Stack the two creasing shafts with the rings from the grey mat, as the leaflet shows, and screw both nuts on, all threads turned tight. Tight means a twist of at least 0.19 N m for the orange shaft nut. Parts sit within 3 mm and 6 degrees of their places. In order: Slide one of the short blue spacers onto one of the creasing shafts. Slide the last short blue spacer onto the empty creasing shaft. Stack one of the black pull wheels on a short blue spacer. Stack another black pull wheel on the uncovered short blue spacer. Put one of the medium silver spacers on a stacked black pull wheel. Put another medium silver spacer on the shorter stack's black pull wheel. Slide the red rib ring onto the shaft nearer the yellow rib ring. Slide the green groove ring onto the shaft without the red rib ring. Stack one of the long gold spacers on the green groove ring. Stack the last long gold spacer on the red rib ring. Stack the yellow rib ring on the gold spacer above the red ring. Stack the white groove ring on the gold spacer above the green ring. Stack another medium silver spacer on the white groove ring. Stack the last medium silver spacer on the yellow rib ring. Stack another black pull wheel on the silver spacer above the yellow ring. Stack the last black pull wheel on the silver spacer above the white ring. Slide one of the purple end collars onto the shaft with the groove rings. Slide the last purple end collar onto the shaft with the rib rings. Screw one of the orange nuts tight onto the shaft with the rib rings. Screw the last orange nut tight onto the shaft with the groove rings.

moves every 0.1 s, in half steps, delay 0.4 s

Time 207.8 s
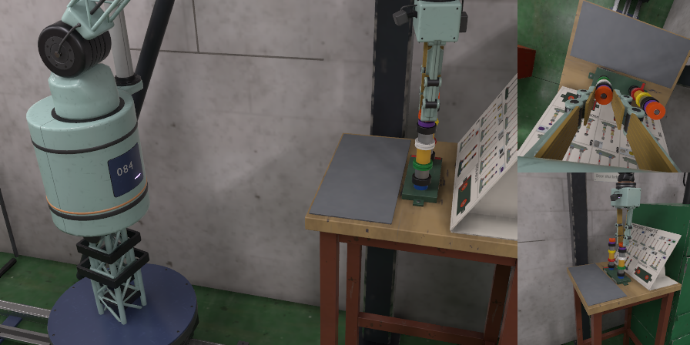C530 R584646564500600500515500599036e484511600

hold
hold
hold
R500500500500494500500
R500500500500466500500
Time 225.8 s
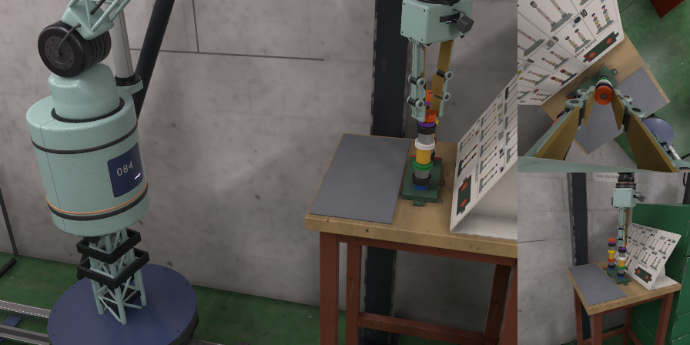C530 R584646564500600500405500469036e484512600

R502500499500578500500
R502500499500580500500
R502500499500580500500
R502500499500578500500
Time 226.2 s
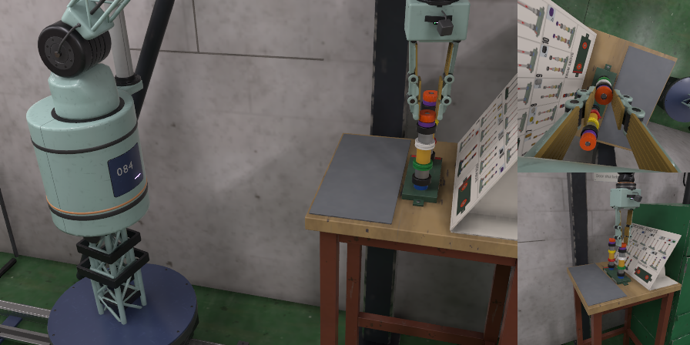C530 R584646564500600500402500522036e484511600

R502500499500578500500
R502500499500580500500
R500500500500580500500
R500500500500578500500
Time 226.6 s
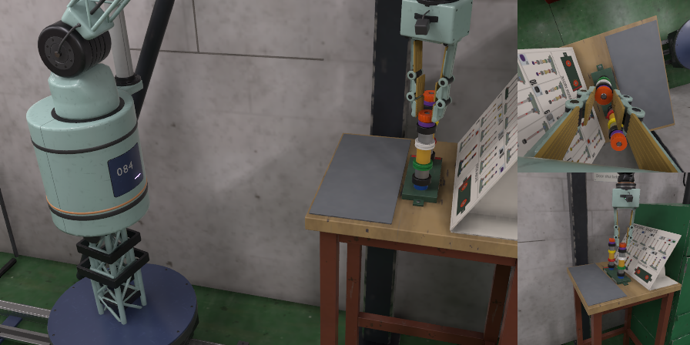C530 R584646564500600500438500578036e484511600

R500500500501560502500
R499500498500530500500
hold
R500500500500500500500
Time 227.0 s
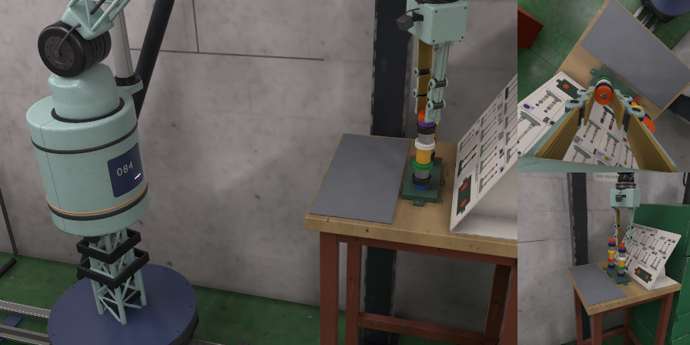C530 R584646564500600500494500600036e484511600

hold
hold
R499500498500498500515
hold
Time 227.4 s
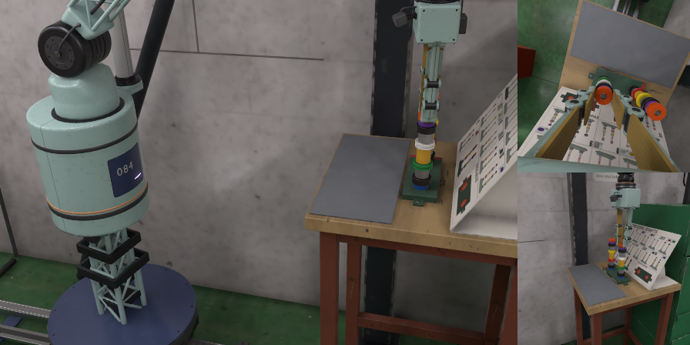C530 R584646564501600500515500599036e484511600

R500500500500500500500
hold
R500500500500482500500
R500500500500448500500
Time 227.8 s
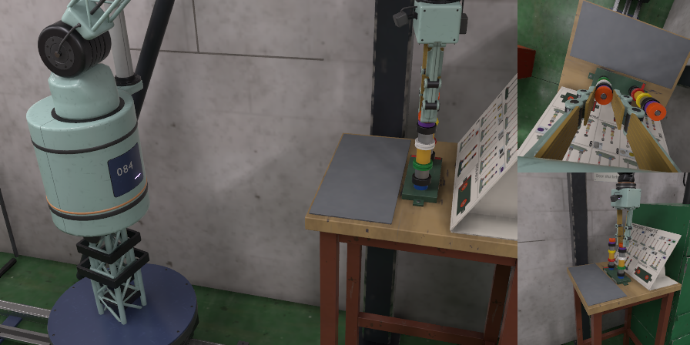C530 R584646564500600500514500599036e484512600

R500500500500426500500
R500500500500420500500
R500500500500420500500
R500500500500420500500
